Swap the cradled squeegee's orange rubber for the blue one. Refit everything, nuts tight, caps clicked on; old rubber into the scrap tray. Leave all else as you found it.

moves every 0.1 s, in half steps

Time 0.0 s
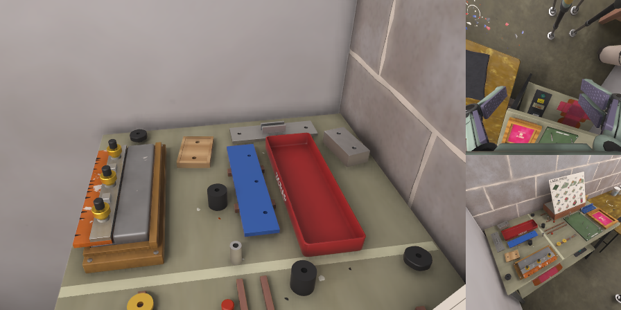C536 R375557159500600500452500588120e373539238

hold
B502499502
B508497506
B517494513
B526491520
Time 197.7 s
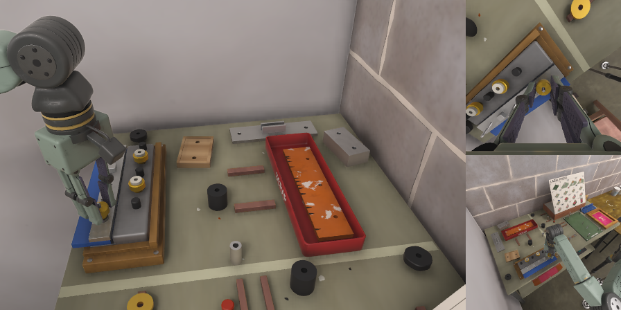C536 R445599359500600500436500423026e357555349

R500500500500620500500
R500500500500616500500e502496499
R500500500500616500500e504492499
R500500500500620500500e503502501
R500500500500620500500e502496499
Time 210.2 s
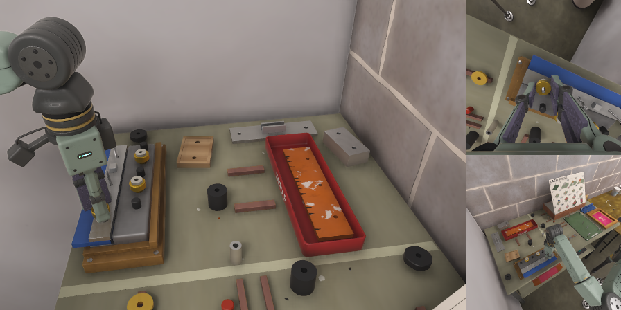C536 R445600359500600500456500590027e357555349

R502500499500566500500
R499500498500526500500
hold
hold
R500500500500502500510
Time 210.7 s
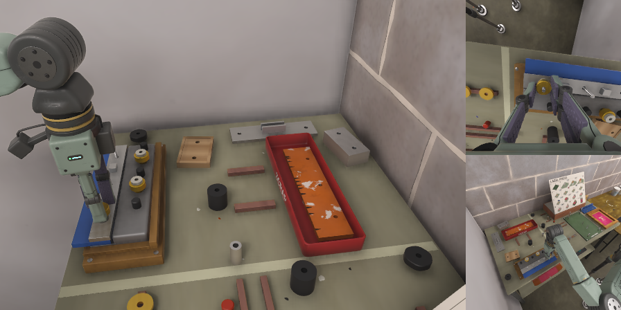C536 R445600359500600500475500597026e358557349

hold
hold
hold
R500496500500490500500
R500486500500476500500
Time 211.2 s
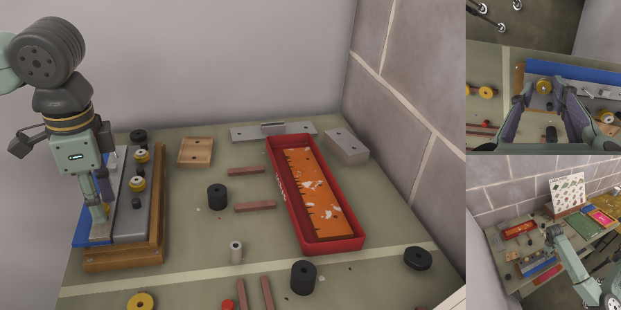C536 R445599359500600500471500596036e358557349

R501474502500452500500
R502466506498422501500
R506472513498404501493
R513484519500398500500
R514492523500396500500e511456488
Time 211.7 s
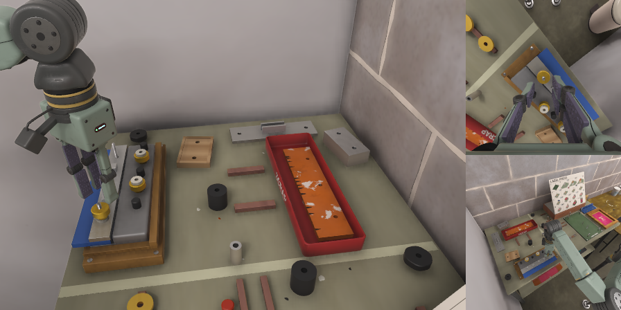C536 R447593362500600500411500546029e359548348

R515494525500394500500e513460489
R515496525500396500500e514468491
R515498525502396499500e516484499
R515498525502396499500e516502505
R514502523500398500500
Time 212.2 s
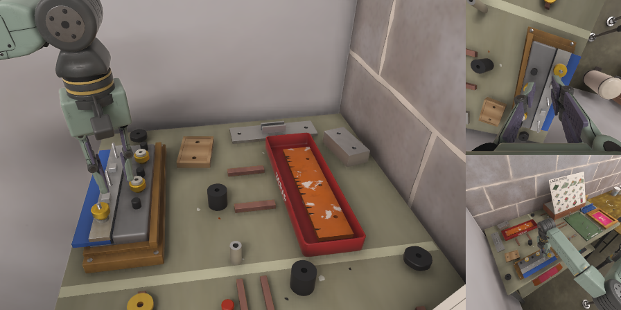C536 R451592369500600500413500451029e364542346

R512504523500396500500e519504506
R515502525500396500500e517506507
R515504525500398500500e518496502
R515506525502394499500e520496502
R511506520502412499500e513512506
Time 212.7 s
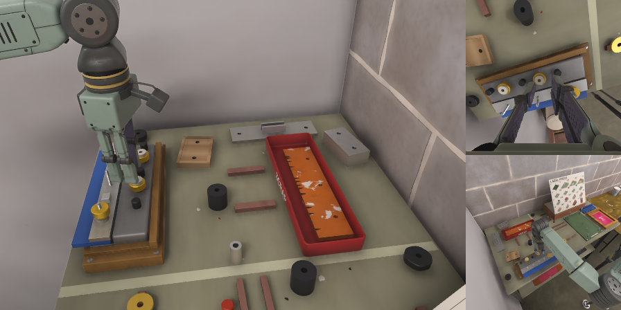C536 R455593375500600500483500402029e369541347

R507504515500438500500e511510507
R505506509500466500500
R503510503
R500510500500498500500
hold
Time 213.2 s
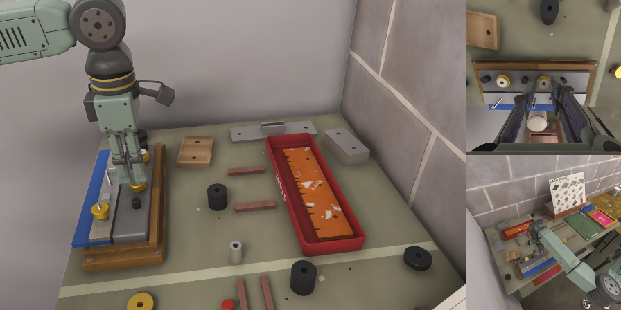C536 R456595377500600499514500401029e371543349

hold
R500500500
hold
R500506500
R500512500
R500516500
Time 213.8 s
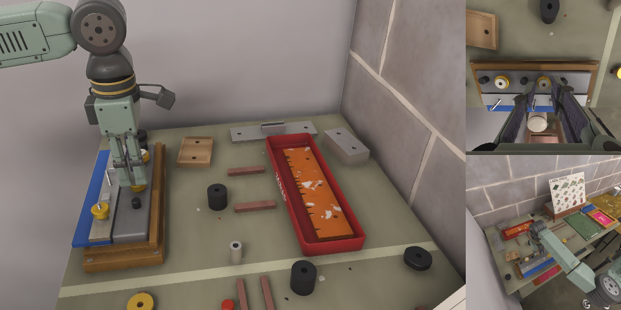C536 R456597377500600500513500401029e371544349

R500516500
R500512500
R500506500
hold
hold
R500500500500500500487
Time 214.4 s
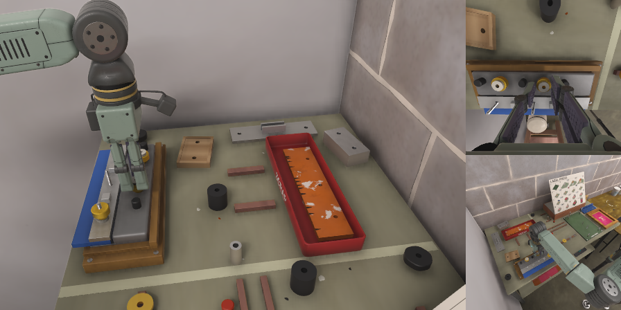C536 R456599377500600499513500401029e371545349

hold
hold
hold
hold
hold
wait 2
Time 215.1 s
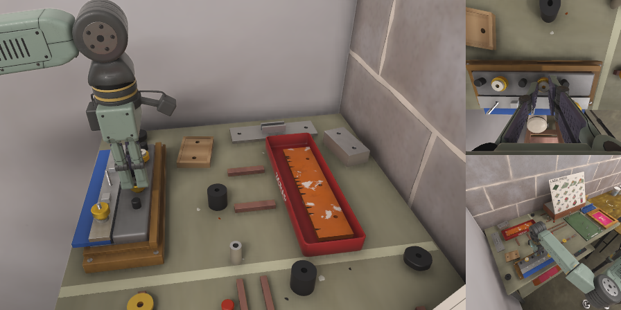C536 R456599377500600500513500401018e371545349

R500492500
R496482501
R475474506
R451474512
R438482517
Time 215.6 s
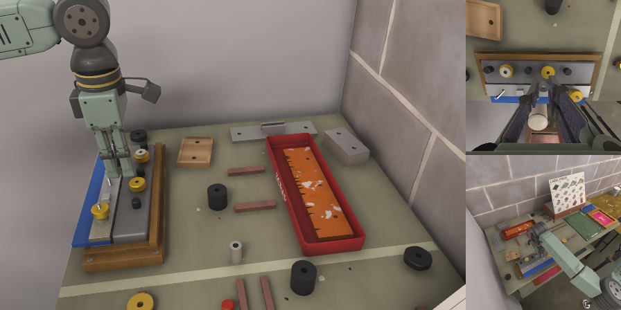C536 R449594379500600500514500401018e366543348

R442492515
R465502510
R491506503
R500506500
hold
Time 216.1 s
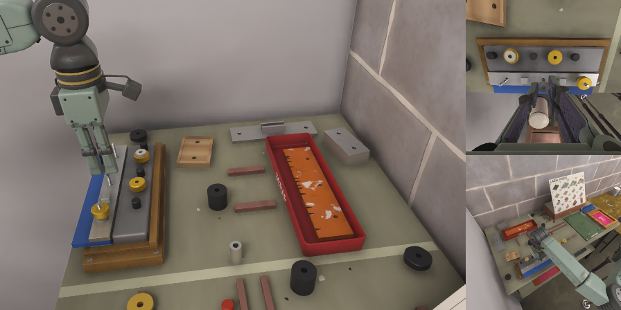C536 R443594380500600499513499401018e360543346

hold
hold
R500502500
hold
R500506500
R500508500
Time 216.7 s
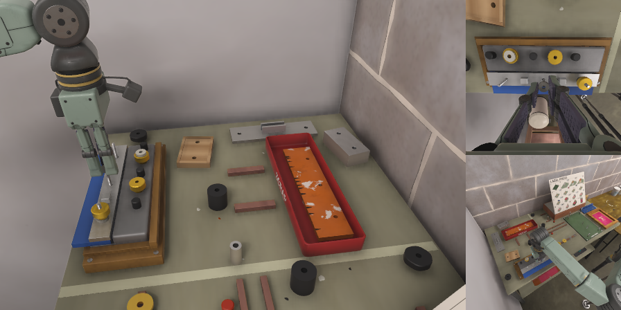C536 R443595380500600499513500401018e360543346

R500510500
R500508500
R500506500
hold
hold
hold
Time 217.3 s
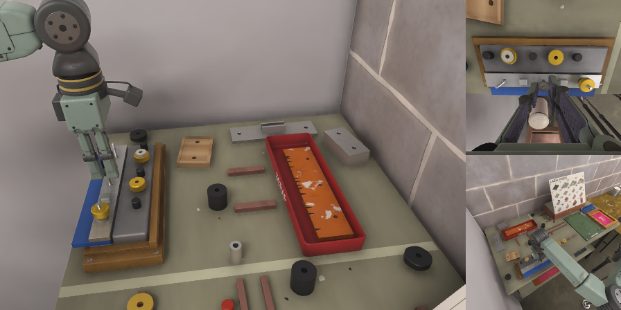C536 R443597380500600499514499401018e360544346

R500510500
R500522500
R500528500
R500526500
R500520500
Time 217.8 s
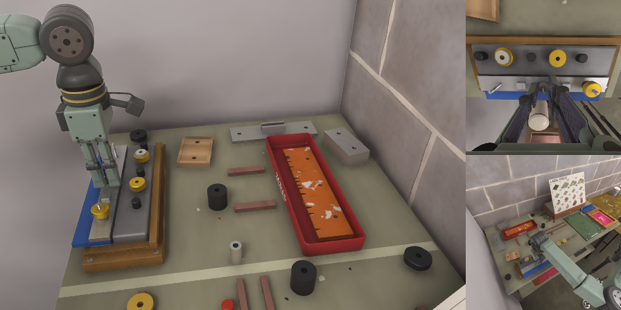C536 R443602380500600499514500401018e359547347

R500512500
R500506500
hold
hold
R500500500500500500510
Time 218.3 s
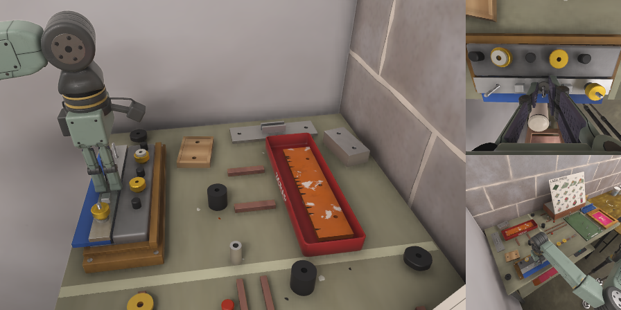C536 R443604380500600499514500401018e359547347

hold
hold
hold
R500498500
R500486500
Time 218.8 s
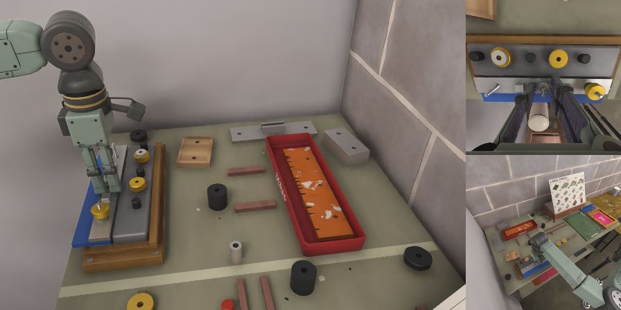C536 R443603380500600499514500401028e359547347

R500472500500500500508
R500460500
R504458499
R525468494
R551484487
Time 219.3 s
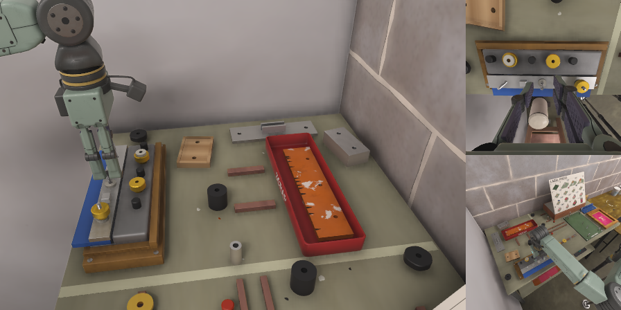C536 R446594379500600499514499401036e362543346

R562500483500502500500
R558512485
R535518490
R509520497
R500514500
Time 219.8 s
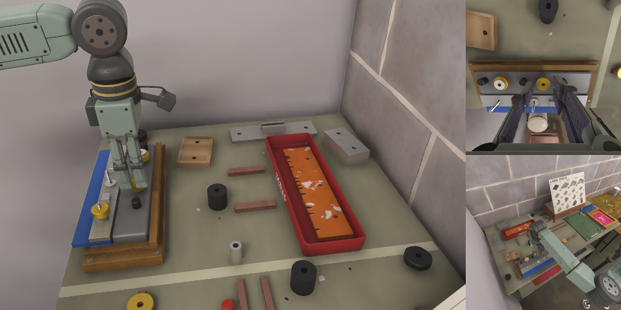C536 R456597377500600500513500401036e371544349

hold
hold
hold
R500508500
R500516500
R500518500
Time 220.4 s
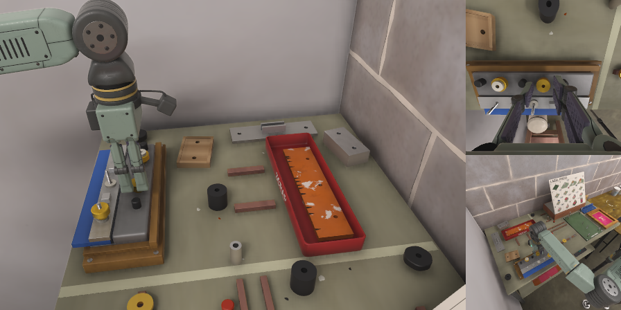C536 R456599377500600500513500401036e370545349

R500514500
R500508500
hold
hold
R500500500500500500479
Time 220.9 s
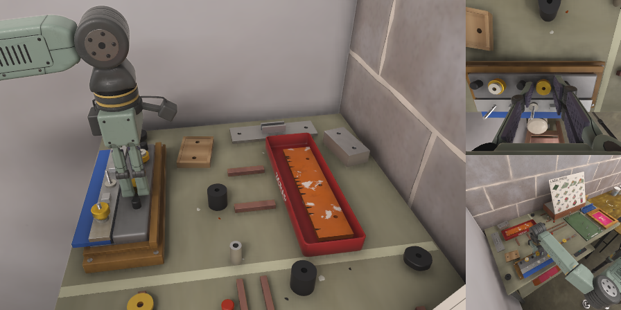C536 R456601377500600500513500401036e370546349

hold
hold
hold
hold
hold
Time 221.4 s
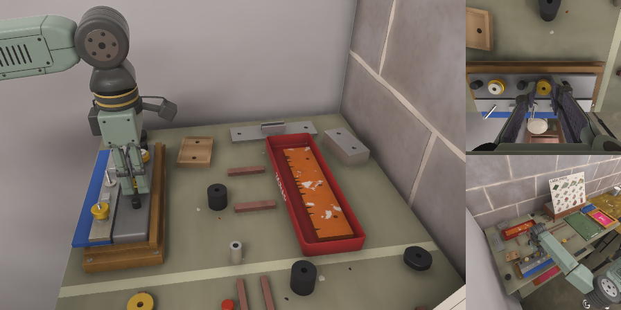C536 R456601377500600500513500401026e370546349

hold
hold
hold
hold
R500490500
R500478500500498500500
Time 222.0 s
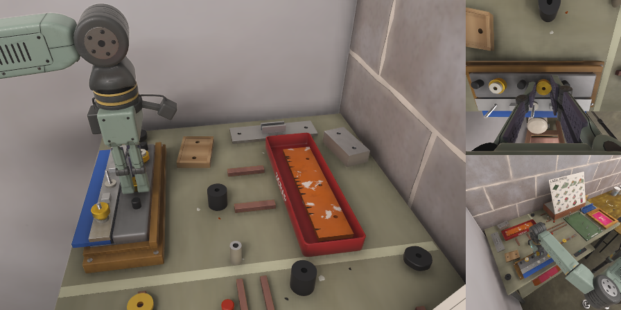C536 R456600377500600500513500401026e370546349

R500468500500484500500
R498462501500466500500
R496462501500434500500e502484493
R492470503500408500500e499492496
R487482504500396500500e491488492
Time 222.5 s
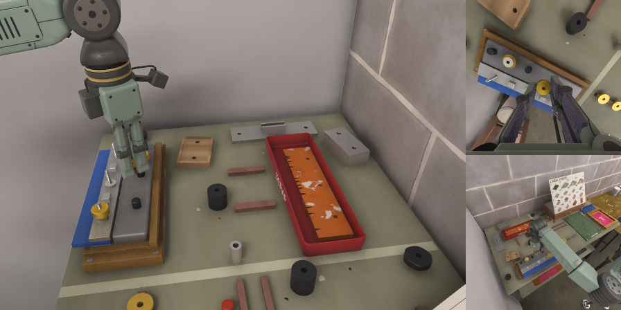C536 R455591377500600500564500423026e370541348

R480490505500394500500e486496496
R479494505500392500500e484500497
R479498505500394500500e484494495
R480500505498394501500e485504499
R480498505498394501500e484498495
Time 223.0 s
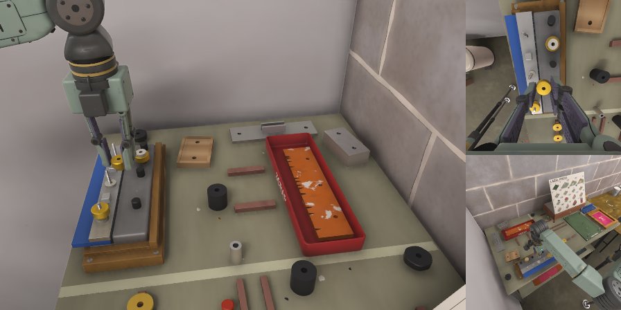C536 R449590378500600500599500514026e366541347

R479500505500394500500e484498495
R479500505501394502500e482502496
R479500505500394500500e485492492
R480500505500394500500e484502497
R484500503500394500500e489502498
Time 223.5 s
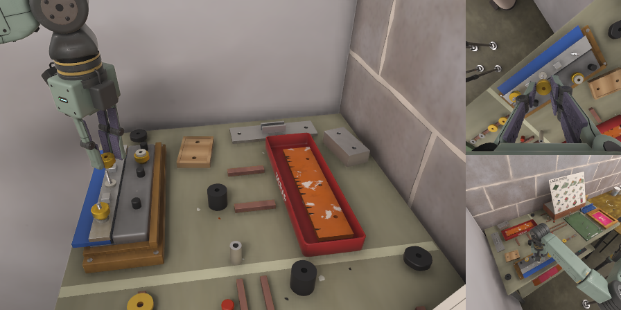C536 R444590380500600500541500591026e361540345

R491504503498398501500e494490494
R494504502498420501500e497484492
R498506501500452500500
R500506500500476500500
R500504500
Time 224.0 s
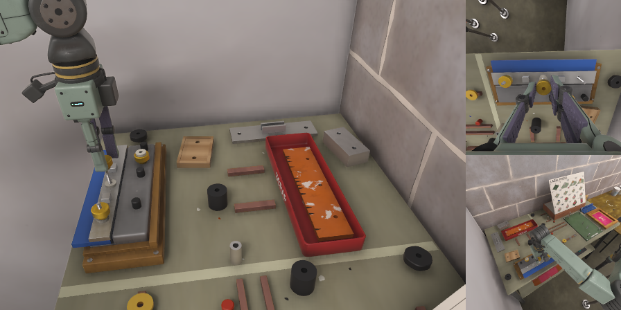C536 R443592380500600500489500599026e360538344

hold
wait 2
R502502499
hold
R499506498
R499508498
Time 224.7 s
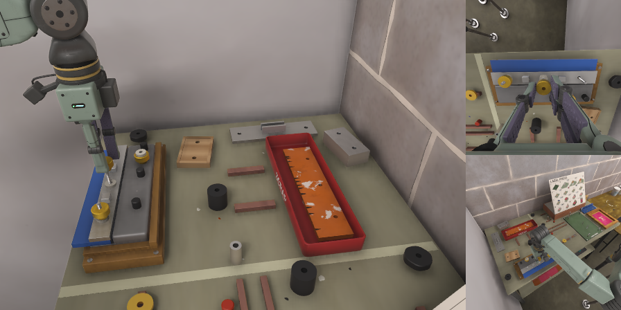C536 R443592380500600500490500599026e360538344

R500508500
R500508500
hold
hold
hold
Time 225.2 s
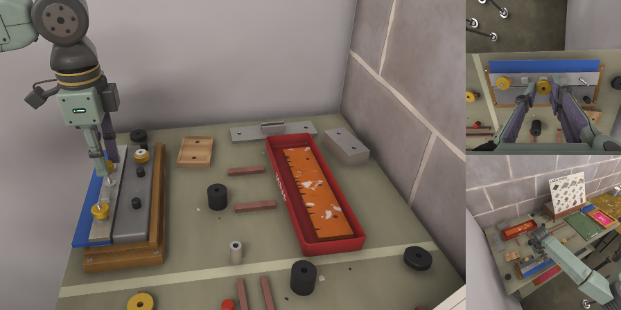C536 R443594380500600500490500599026e360539344

R500508500
R500518500
R500520500
R500518500
R500514500
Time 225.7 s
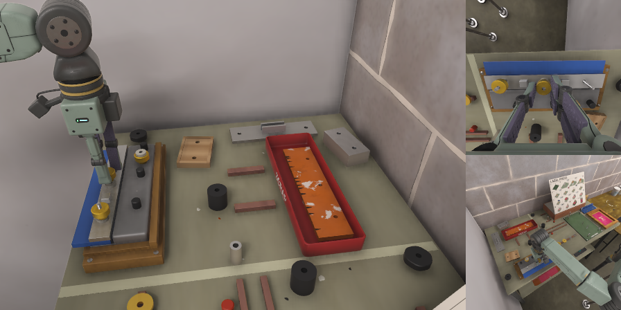C536 R443598380500600499490501599026e360540345

R500510500502506499500
R500504500499546498500
R500504500500590500500
R500504500500608500500
R500504500500612500500
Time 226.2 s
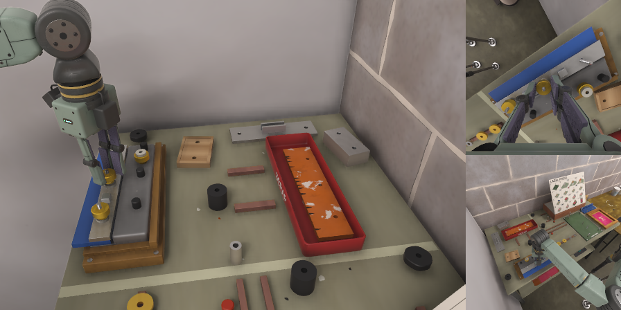C536 R443599380500600500552500585026e359544346

R500504500500612500500e499534511
R500504500500612500500
R500502500500610500500
R501502502500614500500
R501502502500614500500
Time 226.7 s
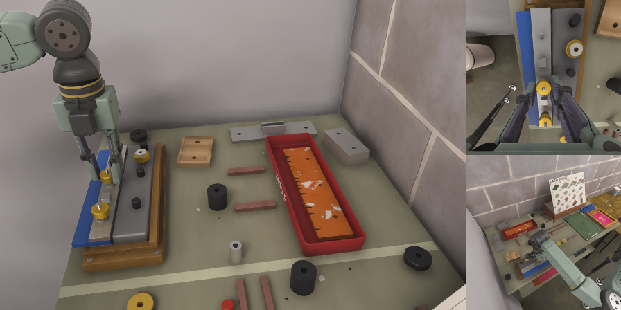C536 R443599380500600500600500508026e359552349

R501502502500614500500
R500502500500610500500
R500502500500610500500e497498499
R500502500500612500500
R500502500500612500500
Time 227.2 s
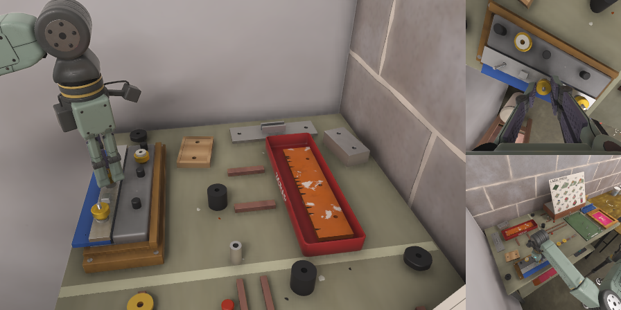C536 R443599380500600500546500411026e359554349

R500502500500612500500e500500500
R500502500500610500500e499486496
R500502500500612500500
R500502500500610500500
R500502500500612500500e500498500
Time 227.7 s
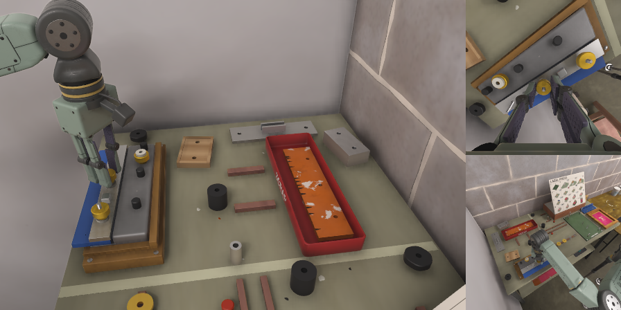C536 R443599380500600500454500411026e360555350

R500502500500610500500e497492497
R500500500500612500500
R500500500500610500500
R500500500500610500500e497490497
R500500500500612500500
